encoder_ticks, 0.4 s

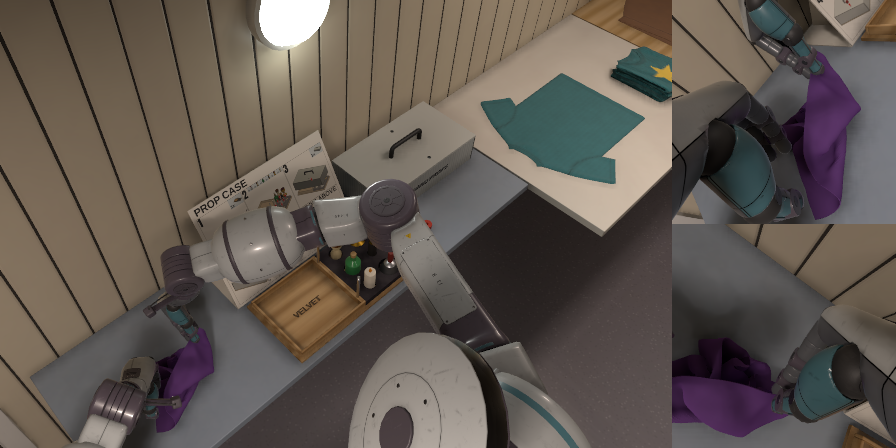R joints 122 24 -106 85 84 -70 62, 785 -3 898, -42 0 -91, 91 1 -42, 0, tips 21 49 154, 27 64 155, 6 58 153. L joints 91 54 -70 115 56 -62 32, 708 150 901, 0 0 -100, -87 49 0, 46, tips 21 -25 153, 30 -91 155, 6 -92 155. Torso joints 431. Base. Camera -5 272 2230, 46 -44 -77, -68 -73 0
3431,2324,841,3014,2998,1254,2758,0,21,49,154,27,64,155,6,58,153,3078,2664,1248,3356,2685,1345,2415,46,21,-25,153,30,-91,155,6,-92,155,431,0,0,2048

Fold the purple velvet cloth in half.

3434,2333,842,3020,3000,1252,2754,0,25,77,143,28,45,147,7,52,150,3064,2659,1237,3349,2657,1365,2422,46,21,-25,153,30,-91,155,6,-92,154,431,0,0,2048
